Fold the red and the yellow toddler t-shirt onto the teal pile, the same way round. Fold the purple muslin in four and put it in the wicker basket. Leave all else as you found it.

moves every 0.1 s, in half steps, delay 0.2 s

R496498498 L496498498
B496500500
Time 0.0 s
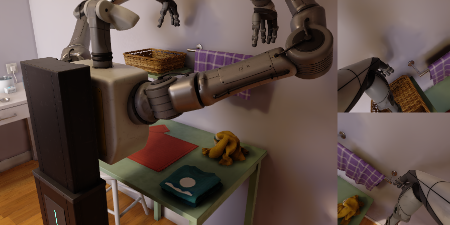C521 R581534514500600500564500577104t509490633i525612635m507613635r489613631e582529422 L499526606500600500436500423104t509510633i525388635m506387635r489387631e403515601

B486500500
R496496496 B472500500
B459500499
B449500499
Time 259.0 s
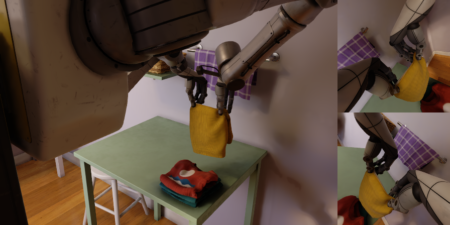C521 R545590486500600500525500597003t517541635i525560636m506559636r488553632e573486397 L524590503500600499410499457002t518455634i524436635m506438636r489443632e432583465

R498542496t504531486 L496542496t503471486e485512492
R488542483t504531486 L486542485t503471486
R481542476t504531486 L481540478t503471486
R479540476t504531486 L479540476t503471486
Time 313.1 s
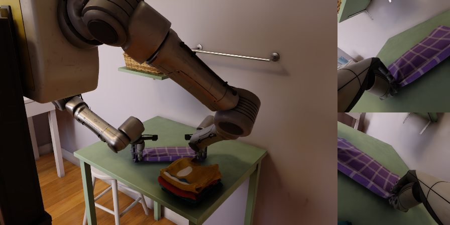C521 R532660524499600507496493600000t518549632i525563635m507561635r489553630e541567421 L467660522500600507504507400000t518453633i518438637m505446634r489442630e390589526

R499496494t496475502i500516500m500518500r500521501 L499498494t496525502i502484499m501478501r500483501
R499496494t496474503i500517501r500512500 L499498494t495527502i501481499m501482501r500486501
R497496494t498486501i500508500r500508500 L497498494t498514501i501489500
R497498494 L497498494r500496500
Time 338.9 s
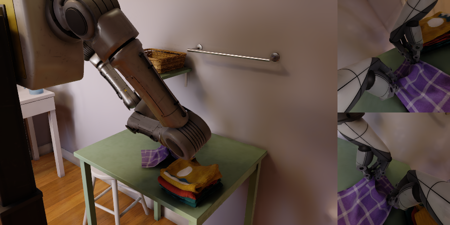C521 R500644519498600508591499542000t518545635i525557637m506556635r489551631e509584421 L498646544502600497404503528000t519450631i526437636m506440635r489445631e404548580

Rt504531485 Lt501481491m500509496
R498492498t504531485 L498492500t501481491
R498482498t504531485 L496484498t501481491i496519492
R498474498t504531485 L496472500t501481491
R498466498t504531485 L498464500t501481491r500501500
R498462498t504531485 L498462500t501481491
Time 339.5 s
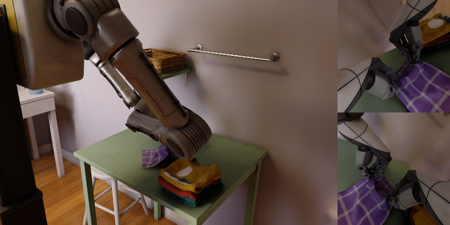C521 R500642518498600508591499542000t518545635i525557637m506556635r489551631e509583421 L497644544503600497404503528000t519450631i527437636m506440635r489445631e404547580

R498460500t504531485 L498462500t501481491
R498460500t504531485e513490509 L498462500t501481491e509462513
R498462500t504531485e515490510 L498462500t501481491
R498462502t504531485 L498460502t501481491
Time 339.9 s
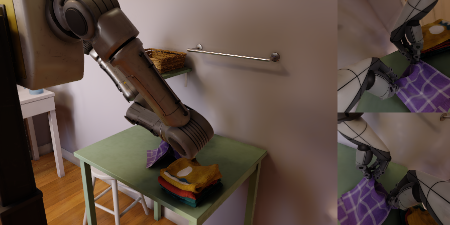C521 R500634518498600508591499542000t518545635i525557637m506556635r489551631e510583421 L498636544503600497404503528000t519450631i528437636m506440635r489446631e403542584

R498462502t504531485 L496460504t501481491
R498462504t504531485 L496462504t501481491
R497462506t504531485 L497462506t501481491
R497462506t504531485 L497462506t501481491
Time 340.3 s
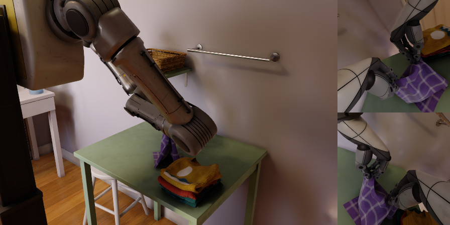C521 R500627519498600508591499542000t518545635i525557637m506556635r489551631e513581422 L497629545503600497404503528000t519450631i528437636m506440635r489446631e404534587

R497462506t504531485e510490519 L499462506t501481491
R499466506t504531485 L499466506t502481491
R498472504t504531485 L499470506t502481491
R498478504t504531485 L496478502t502481491
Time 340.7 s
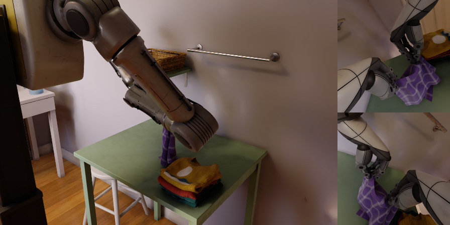C521 R500618520498600508591498542000t518545635i525557637m506556635r489551631e514580425 L497620547503600497404503528000t519450631i528437636m506440635r489446631e404527589

R496482502t504531485 L496482500t502481491
R496490500t504531485 L496490500t502481490
R498496500t504531485 L498494500t502481490
Rt504531485 Lt502481491
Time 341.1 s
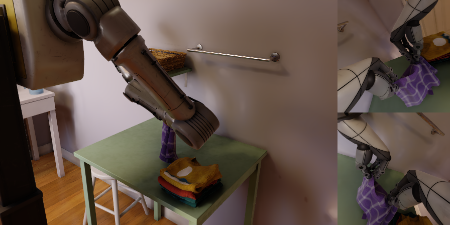C521 R500615521498600508591499542000t518545635i525557637m506556635r489551631e515579427 L497616547503600497404503528000t519450631i528437636m506440635r489446631e404522590

Rt504531485 Lt501481491
R498498498t504531485 Lt502481491
Rt504531485 Lt502481491
Rt504531485 Lt502481491
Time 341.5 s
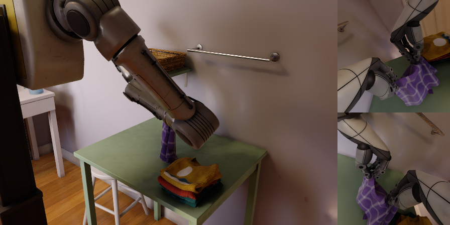C521 R500614521498600508591499542000t518545635i525557637m506556635r489551631e515579427 L497616547502600497404503528000t519450631i528437636m506440635r489446631e404522590

Rt504531485 Lt502481490
Rt504531485 Lt502481490
Rt504531485 Lt502481490
Rt504531485 Lt502481491
Rt504531485 Lt502481491
Rt504531485 Lt502481491
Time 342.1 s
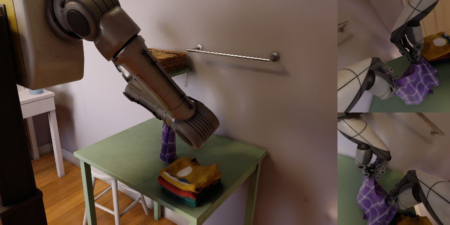C521 R500614521498600508591499542000t518545635i525557637m506556635r489551631e515579427 L497616547502600497404503528000t519450631i528437636m506440635r489446631e404521590

Rt504531485 Lt502481491
Rt504531485 Lt502481491
R498494498500498498500t504531485 L496494500498496500500t502481490
R500488498500494498500t504531485 L496488500496492500500t502481490
R502478500500490498500t504531485 L494482501494488501500t502481491
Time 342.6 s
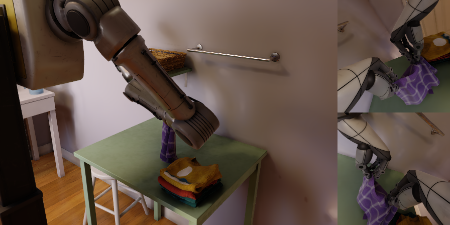C521 R500614521498600508591499542000t518545635i525557637m506556635r489551631e515579427 L497616547502600497404503528000t519450631i528437636m506440635r489446631e404522590

R504470502500488498500t504531485 L492476501490484501500t502481491
R506466503498486498500t504531485 L492472501488482501500t502481491
R509464505498486498500t504531485e529472507 L492474501488480501500t502481491
R511464505500486498500t504531485e531470505 L496476498488480501500t502481490
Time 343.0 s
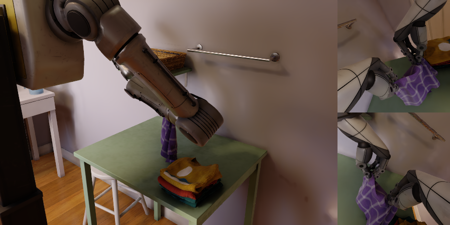C521 R501610521499600508587497549000t518545635i525557637m506556635r489551631e518577427 L496612548502600491402504518000t519450631i528437636m506440635r489446631e401521592

R511464505500486498500t504531485 L496478498488480501500t502481490
R511470505500486498500t504531485 L496480500488480499500t502481490
R507476505500486498500t504531485 L496484498488482497500t502481491
R506478503500486500500t504531485 L496488500488482497500t502481491
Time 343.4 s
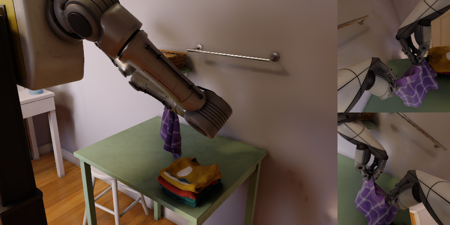C521 R504602523499600506581497558000t518545635i525557637m506556635r489551631e523571427 L496607548503598482400504502000t519450631i528437636m506440635r489446631e397522593

R507478505500486500500t504531485 L496490500488482497500t502481491
R511476507500486500500t504531485 L498488498487480495500t502481491
R511476507500486500500t504531485 L498488496487480495500t502481491
R509476507500488500500t504531485 L498490498488482497500t502481490e484522498
